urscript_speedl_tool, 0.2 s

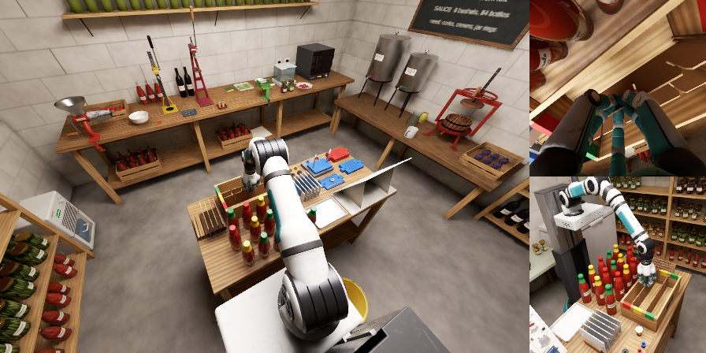R -81 868 744, -3 100 3, -47 -4 88, 10, tips 0 -10 145, 11 -3 147, 8 12 147, -7 12 147, -11 -3 147. Base. Camera 1010, 0 72 70, 100 0 0

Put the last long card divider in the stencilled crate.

speedl(in_tool([-0.003, -0.004, 0.106, -0.02, -0.02, 0.00]), a=5)
rq_move(255)
set_thumb([0.000, 0.000, 0.000])
set_index([0.000, 0.000, 0.000])
set_middle([0.000, 0.000, 0.000])
set_ring([0.000, 0.000, 0.000])
set_little([0.000, 0.000, 0.000])
set_base([0.000, 0.000, 0.00])
